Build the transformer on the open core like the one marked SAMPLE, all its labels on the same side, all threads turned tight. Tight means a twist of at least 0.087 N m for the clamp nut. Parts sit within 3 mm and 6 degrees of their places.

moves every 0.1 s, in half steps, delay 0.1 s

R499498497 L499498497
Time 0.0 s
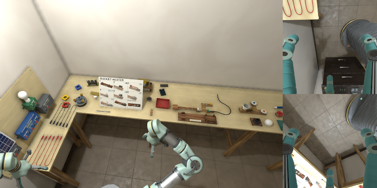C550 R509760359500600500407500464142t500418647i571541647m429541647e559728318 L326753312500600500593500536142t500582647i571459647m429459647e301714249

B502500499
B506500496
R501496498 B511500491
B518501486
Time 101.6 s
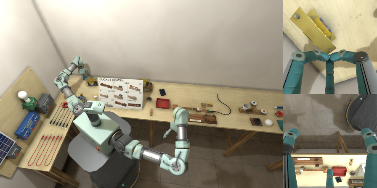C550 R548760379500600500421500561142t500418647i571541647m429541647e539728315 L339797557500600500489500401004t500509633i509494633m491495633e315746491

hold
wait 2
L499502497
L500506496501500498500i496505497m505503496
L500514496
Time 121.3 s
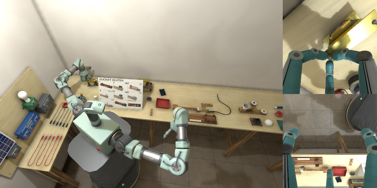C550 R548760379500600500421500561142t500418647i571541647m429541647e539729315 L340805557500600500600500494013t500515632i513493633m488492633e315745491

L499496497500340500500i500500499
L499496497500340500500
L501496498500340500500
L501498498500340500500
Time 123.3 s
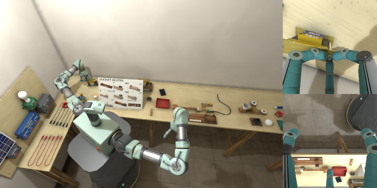C550 R548760379500600500421500561142t500418647i571541647m429541647e539729315 L340805557500600500436500423013t500515633i513493632m488492633e314748491

hold
hold
L501496498500504500500t500495500i496502500m505503499
L500496500500516500500
L500496500500556500500t500495500i496502500m504503500
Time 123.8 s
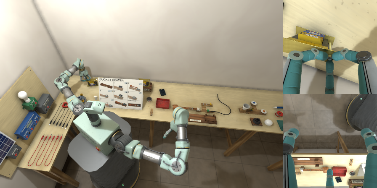C550 R548760379500600500421500561142t500418647i571541647m429541647e539729315 L340805557500600500436500423009t500512633i512494632m489493633e314748491

L498496499500600500500t500501500i496502500m500501500
L501498498502636501500t500499499i499500499m501501499
L499498497502652501500t500497497i496502497m505502496
L499500497502658501500t500495497m505502496
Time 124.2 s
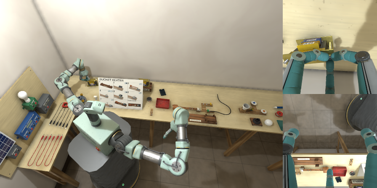C550 R548760379500600500421500561142t500418647i571541647m429541647e539729315 L340804557500600500407500464006t500512633i509494633m491495633e315748491

L499500497500658500500t500496498m505502497
L499498497500660500500t500496498i496504497m505503497
L499498497500658500500t500495498i495504496m506504496e505492503
L499498497500660500500t500495497i494505495
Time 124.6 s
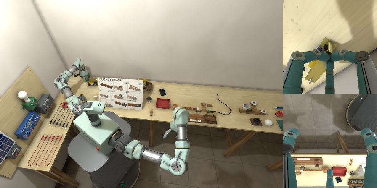C550 R548760379500600500421500561142t500418647i571541647m429541647e539729315 L340804557500600500412500548006t500511632i509494633m491494632e315748491

L498500499502660501500t500494497i493505495m507505495
L499500497502660501500t500494496i492505493
L498500499502658501500i491506493m508506494
L498500499500658500500
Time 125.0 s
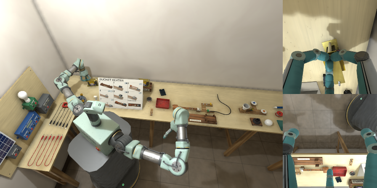C550 R548760379500600500421500561142t500418647i571541647m429541647e539729315 L340804557500600500480500598005t500510632i510495632m492494632e315747491

L498500499500658500500
L498500499500660500500
Re500498504 L498500499500660500500e504490502
L498500499502660501500
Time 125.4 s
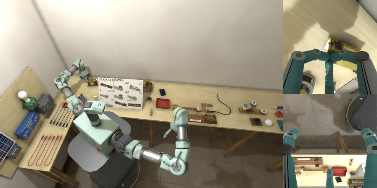C550 R548760379500600500421500561142t500418647i571541647m429541647e539729315 L340804556500600500561500579005t500510632i510495632m492494632e315747491

L498498499502660501500
L500500500500660500500
L500500500500660500500
L500500500500658500500
